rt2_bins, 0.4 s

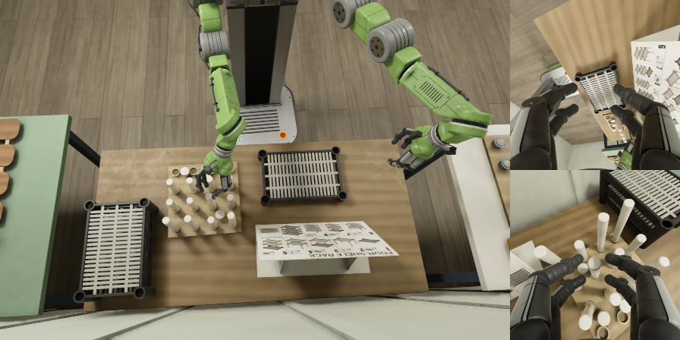R 622 -249 198, 54 -36 -76, -55 -83 0, 31, tips 18 -24 146, 18 23 146, -18 23 146, -18 -23 146. L 599 354 327, -11 -25 -96, 91 -41 0, 52, tips 18 34 147, 18 -34 146, -18 -34 146, -18 34 146. Base. Camera 940 -151 1266, -33 5 -94, 10 99 2

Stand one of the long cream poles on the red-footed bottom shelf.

0 128 128 102 128 128 128 189 128 127 129 128 131 129 128 131 129 128 126 129 128 128 128 128 128 128 150 128 128 128 128 128 128 128 128 128 128 128 128 128 128 128
